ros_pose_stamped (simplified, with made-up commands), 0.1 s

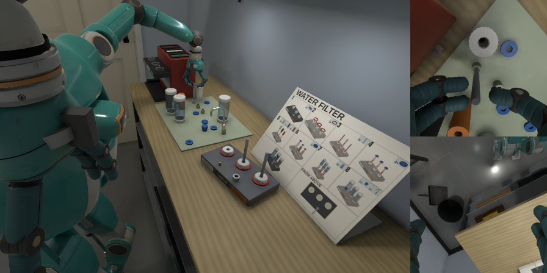R 260 -319 350, 0 0 -100, 0 100 0, 126, tips 0 -75 146, 12 74 147, -12 74 147. L 323 678 104, 1 0 -100, 91 -41 1, 21, tips 0 20 130, 12 -19 131, -12 -18 131. Base. Camera 398 -478 571, -1 83 -56, 100 4 5
right_pose: {position: {x: 0.2605, y: -0.3193, z: 0.3497}, orientation: {x: 0.001, y: 1.000, z: 0.000, w: 0.001}}
right_gripper: {position: 0.1261}
right_thumb: {thumb_x: 0.0000, thumb_y: -0.0749, thumb_z: 0.1456}
right_index: {index_x: 0.0115, index_y: 0.0736, index_z: 0.1467}
right_middle: {middle_x: -0.0115, middle_y: 0.0736, middle_z: 0.1467}
left_pose: {position: {x: 0.3232, y: 0.6778, z: 0.1040}, orientation: {x: 0.841, y: 0.541, z: 0.004, w: 0.003}}
left_gripper: {position: 0.0211}
left_thumb: {thumb_x: 0.0000, thumb_y: 0.0198, thumb_z: 0.1296}
left_index: {index_x: 0.0115, index_y: -0.0187, index_z: 0.1307}
left_middle: {middle_x: -0.0115, middle_y: -0.0182, middle_z: 0.1305}
base: {forward: 0.0000, left: 0.0000, turn_left: 0.000}

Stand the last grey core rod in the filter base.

right_pose: {position: {x: 0.2603, y: -0.3195, z: 0.3497}, orientation: {x: 0.001, y: 1.000, z: 0.000, w: 0.001}}
left_pose: {position: {x: 0.3219, y: 0.6775, z: 0.0969}, orientation: {x: 0.841, y: 0.542, z: 0.005, w: 0.002}}
left_gripper: {position: 0.0208}
left_thumb: {thumb_x: 0.0000, thumb_y: 0.0192, thumb_z: 0.1291}
left_index: {index_x: 0.0115, index_y: -0.0189, index_z: 0.1305}
left_middle: {middle_x: -0.0115, middle_y: -0.0183, middle_z: 0.1304}
